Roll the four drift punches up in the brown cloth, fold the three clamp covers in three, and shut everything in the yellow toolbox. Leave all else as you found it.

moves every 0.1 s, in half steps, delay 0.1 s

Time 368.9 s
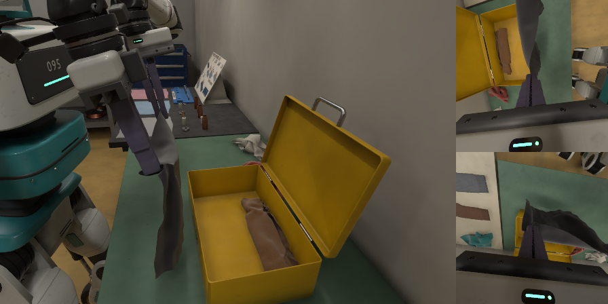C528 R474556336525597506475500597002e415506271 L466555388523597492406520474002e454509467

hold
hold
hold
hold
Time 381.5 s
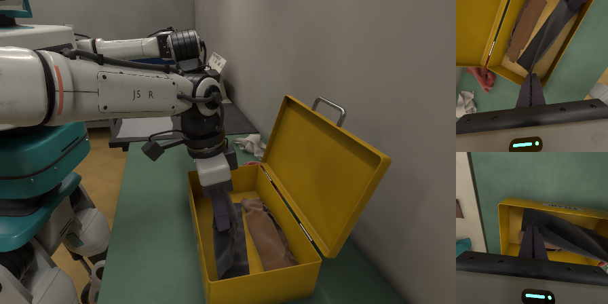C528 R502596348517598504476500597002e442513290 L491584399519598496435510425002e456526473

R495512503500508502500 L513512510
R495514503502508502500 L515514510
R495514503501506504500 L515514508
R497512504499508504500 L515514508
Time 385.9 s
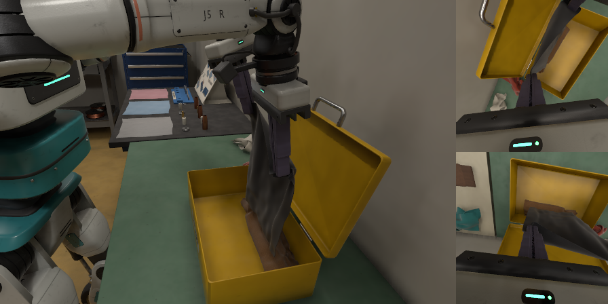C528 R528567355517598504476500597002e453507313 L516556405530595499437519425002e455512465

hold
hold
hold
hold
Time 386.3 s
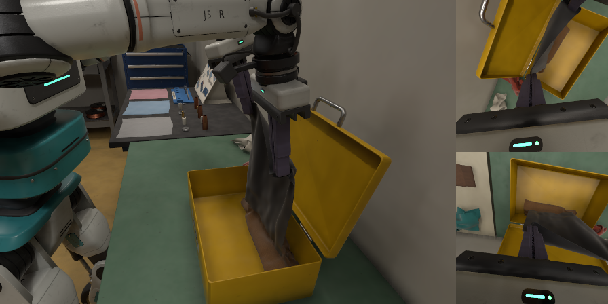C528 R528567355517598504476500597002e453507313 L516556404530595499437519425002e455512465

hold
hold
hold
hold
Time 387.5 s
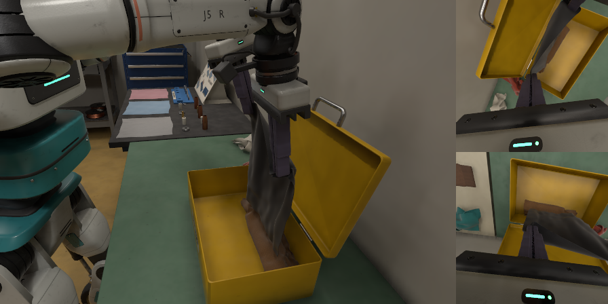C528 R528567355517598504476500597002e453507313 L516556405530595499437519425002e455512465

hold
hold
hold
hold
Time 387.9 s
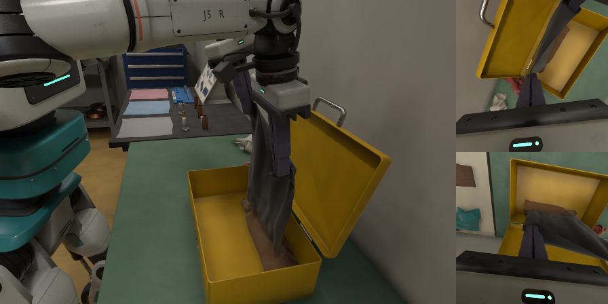C528 R528567355517598504476500597002e453507313 L516556404530595499437519425002e455512465

hold
hold
hold
hold
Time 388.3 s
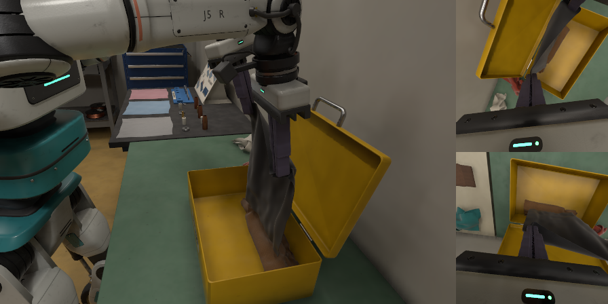C528 R528567355517598504476500597002e453507313 L516556404530595499437519425002e455512465

R498504500 L500504500
R496506497 L498508500
R496510497 L498514500
R494514497 L496518499
R488518498e494498485 L492522499
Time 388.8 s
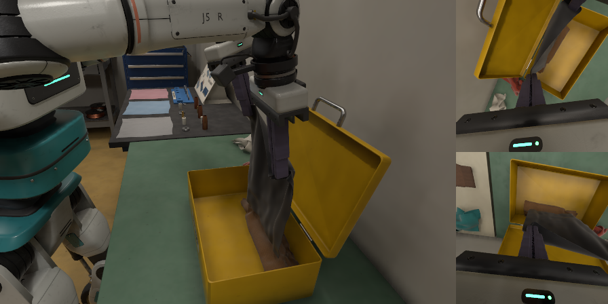C528 R528569354517598504476500597002e453508312 L516557404531595499437519424002e455513466

R484520498e493498483 L488522498
R483520495e493502481 L484520498
R481520493e493504479 L481520495500500502500
R479518495e490502476 L479520495499500504500
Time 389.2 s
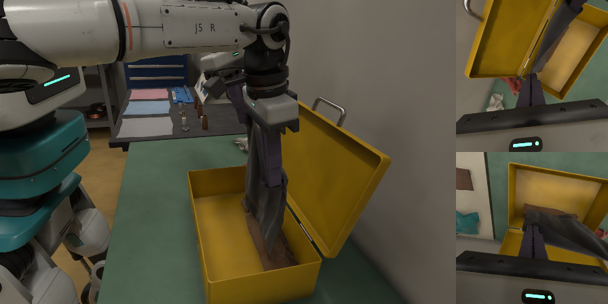C528 R525573354517598504476500597002e451508308 L513562404531595499437519425002e455515468

R479516495e491502478 L477518494499500504500e499502508
R479514495e491500480 L477514494499500504500
R477514494 L475512494499500504500
R475514494 L475514494499500504500
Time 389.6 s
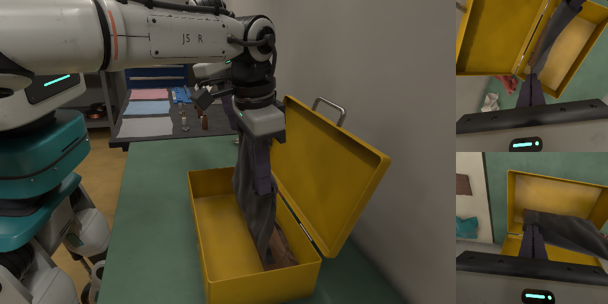C528 R520577352517598504476500597002e449508303 L508566403528596499437518425002e455516469

R475514492 L477512494499500504500
R477512492 L477514494499500504500
R477514494 L477514494497500504500
R477516494 L477516494497500504500
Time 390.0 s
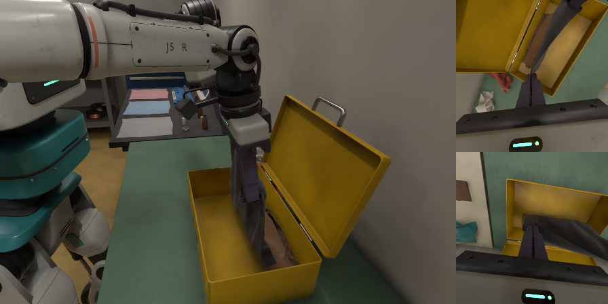C528 R514580351517598504476500597002e447508298 L503569401526597498436516425002e455518470

R477516494 L477516492499500504500
R479516495 L477516492499500504500
R479518495 L477518494499502504500
R479520495 L480518497499500504500
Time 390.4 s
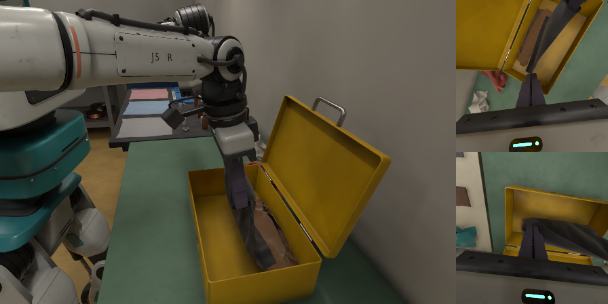C528 R509584350517598504476500597002e444509295 L497573400523597497436513425002e456520471

R479518495 L481518495499500504500
R479518495e490500486 L479518495
R481518495e492500489 L481518495500500502500
R484516498e493502491 L484518498499500504500
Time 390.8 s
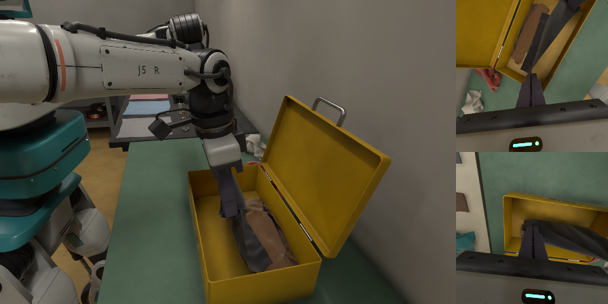C528 R505588348517598504476500597002e442510291 L493577399521598497435511425002e456522472

R486516498 L486516498
R490512496 L490512498
R492508497 L492506497500500502500
hold
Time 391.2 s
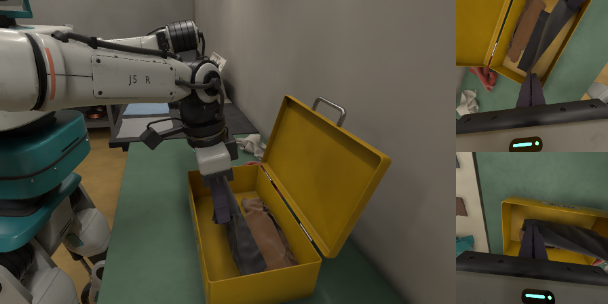C528 R502591348517598504476500597002e441511289 L490580398519598496435510425002e456524472

hold
hold
L500500500
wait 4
R500504500 L502504502
R500508502 L504510503
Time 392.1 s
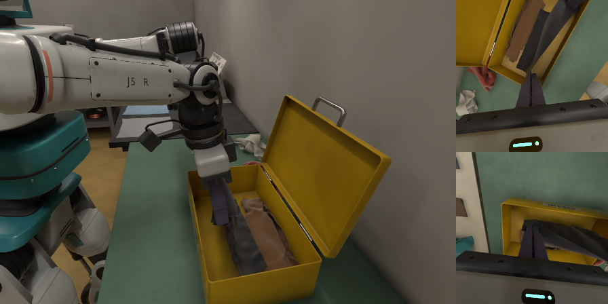C528 R501592348517598504476500597002e441511289 L489580398519598496435510425002e456524472

R502510502 L505514505
R504512503 L507516505
R508514503 L509518505
R510514504500500502500 L513518506
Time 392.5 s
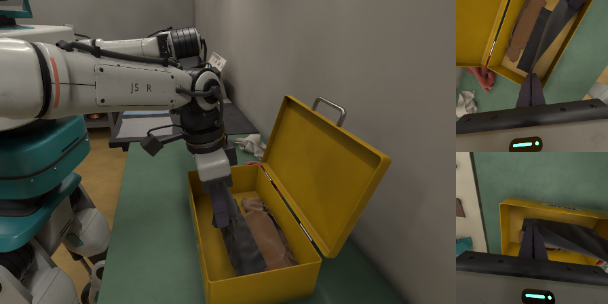C528 R502594348517598504476500597002e442512290 L491584399518598496435509425002e456525473

R512514504 L517516507
R515512506500500502500 L517516507e499504504
R515512506499500504500 L517516507498500498500e499502506
R513512506 L517516507
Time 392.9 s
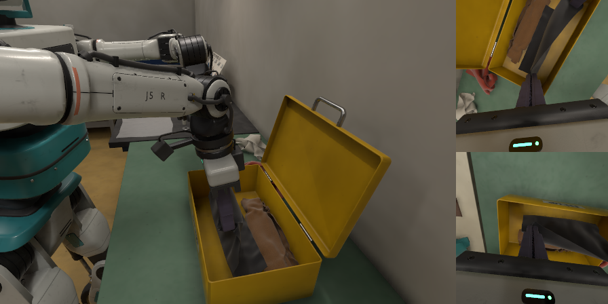C528 R505597349515599504476500597002e444514292 L494587400519598496435510425002e456527473

R513510506 L517516509
R512510504500498502500 L517516507
R512510504 L517516507
R511510506500500502500 L517516507
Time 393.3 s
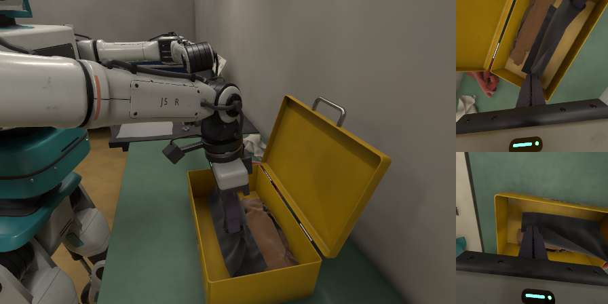C528 R507600350513599504475500597002e447515295 L498591402519598496435510425002e456529474

R509510505 L517516507
R510510504 L516518504
R510510504498500502500 L516518504
R510510504 L515516506
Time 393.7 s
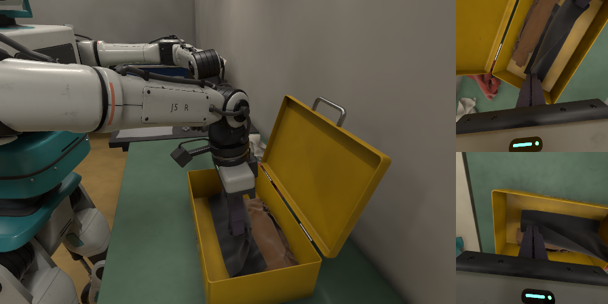C528 R510602351512599503475500597002e449517298 L502595403519598496435510425002e456531474

R507508505 L515514506
R508506503 L514514504
R506506503 L510512502
R504504503500500502500 L508508501
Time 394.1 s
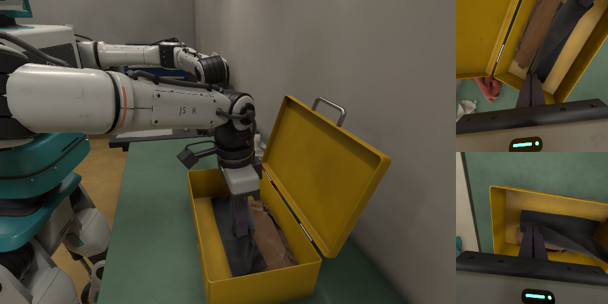C528 R511604352511599502475500597002e451518300 L505598404519598496435510425002e456533474

hold
R500500500
hold
hold
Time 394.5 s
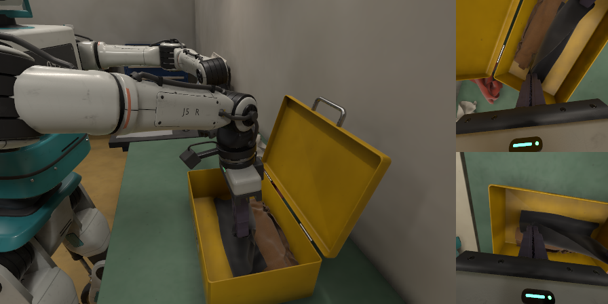C528 R512604352510599502476500597002e451519301 L506599405519598496435510425002e456534473

R504502501 L506502503
R508502503 L510504504
R509504505 L514508504502500502500
R511508506 L517510507
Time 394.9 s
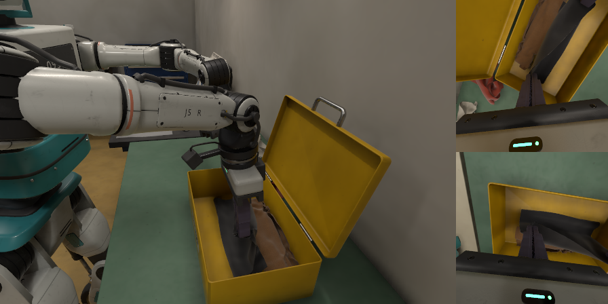C528 R513604353510599502476500597002e452519302 L507600405519598496435510425002e456534473

R514510504 L517512507502500500500
R514512504 L515514506
R512514504500500500500 L513516506
R510514504500500502500 L511518506
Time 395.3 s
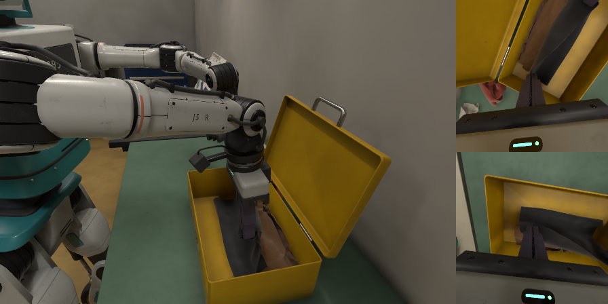C528 R515607354510599502476500597002e453521305 L511602407518598497434510425002e457535471

R506516503e506504513 L508518503
R502518500 L502518502
R500518500500500502500 L499520504
R500522500 L497522504500500502500
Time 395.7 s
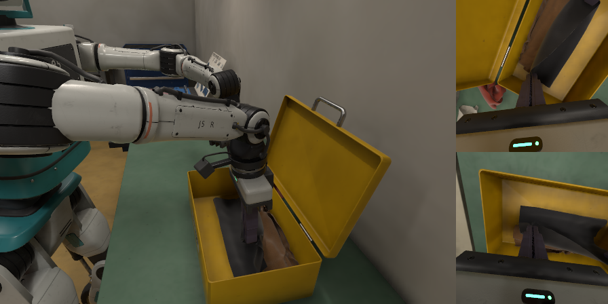C528 R517611354509600502476500597002e454523307 L512607407519598497435510425002e457537471

R500520500500500502500 L496522501499500504500
R498518500499500504500 L496520499499500504500
R496514499 L492518499499502504500
R494514499498498502500 L486518498501502504500
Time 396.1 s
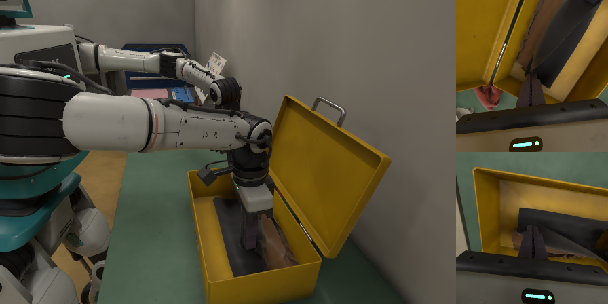C528 R516615354506600502476500597002e455526309 L511611408516599497434508425002e457540471

R492514499 L484518496501502504500
R492512499500500502500 L483516495501504504500
R492512499499500504500 L483516495501504504500e500498498
R490512498499500504500 L483516495499504504500e500502500
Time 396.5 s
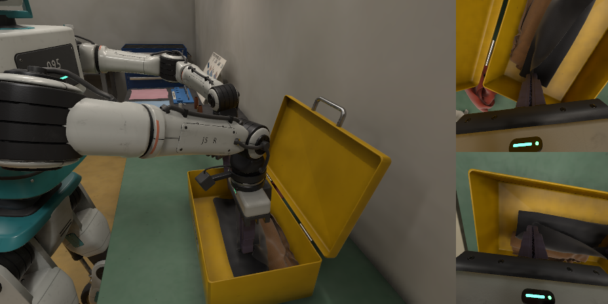C528 R515618354505600501475500597002e456527309 L507615407513599498432507427002e456542470

R492512499 L484516498499504506500
R492512497499500504500 L484516498501504506500
R492514499 L484518496501506506500
R492514499499500504500 L484518498501506506500
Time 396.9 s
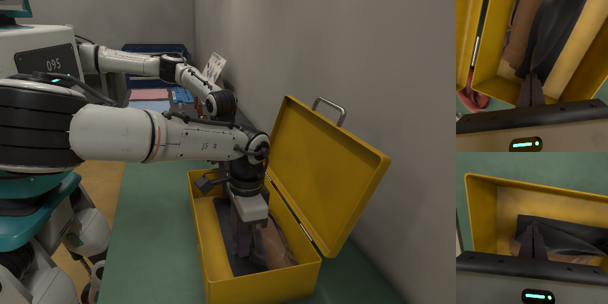C528 R513620354502600500475500597002e456528309 L504619406509600498429505430002e456543470

R492512497 L484516498499506506500
R492510497 L484514498499508506500
R492512497 L484514498501506506500
R492512499 L486514496501504506500
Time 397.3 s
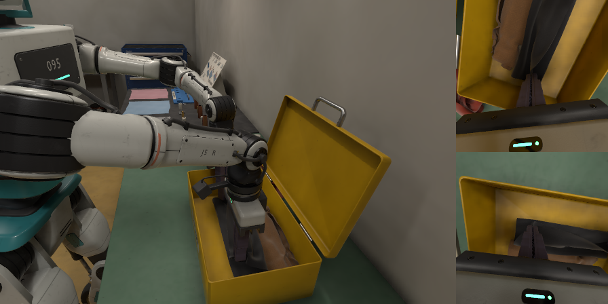C528 R511623353500600500475500597002e456530309 L500622405504600497425501433002e456545469

R494508499 L490512496501504506500
R496506499 L492506499501504504500
L496502499
R498500500
